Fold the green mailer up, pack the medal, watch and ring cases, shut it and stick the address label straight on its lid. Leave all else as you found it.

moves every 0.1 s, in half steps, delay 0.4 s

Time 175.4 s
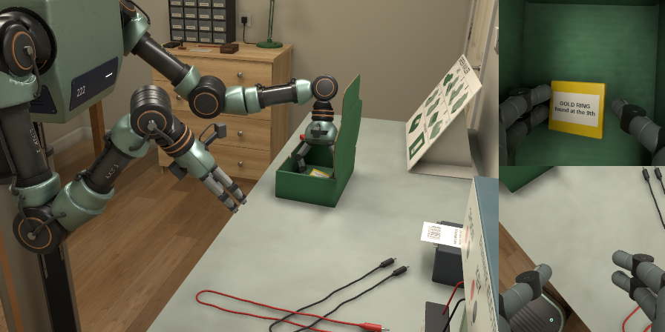C525 R487617464551581530551499414060t500461645i512538647m488538647e402627453 L545649555494594466407507535060t500537646i512461646m488460646e469602580

L498420502
L493408503501498496500
L487406503498496491500
L485430503496496491500t500499500
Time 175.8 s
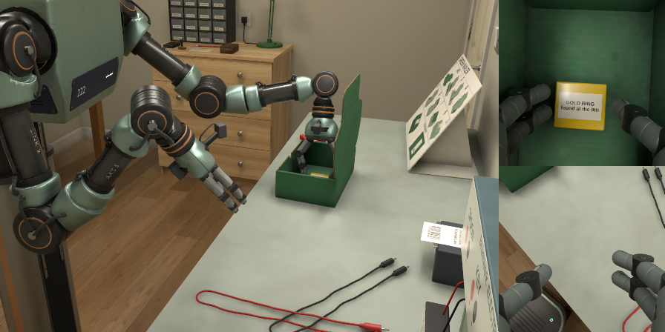C525 R487617464551581530551499414060t500461645i512538647m488538647e402627453 L545644555493594466407506535060t500539646i512461647m488462646e470601580

L489466502
L496492501500500498500
hold
hold
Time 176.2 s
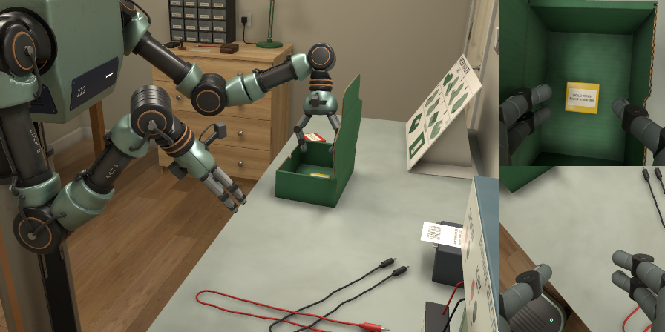C525 R487617464551581530551500414060t500461645i512538647m488538647e402627453 L543627555499594465406511533060t500539646i512462647m488462646e470601581

R507514459500510510500t500492500i500508500m500508500 L501502523501480504500t500509500i500492500m500492500
R514530417498520520500t500483500i500517500m500517500 L502504546504460509500t500517500i500483500m500483500
R518536391497526524500t500477500i500523500m500523500 L504504556506448511500t500516500m500484500
R520530382497530524500t500482500m500517499 L506502559506444511500
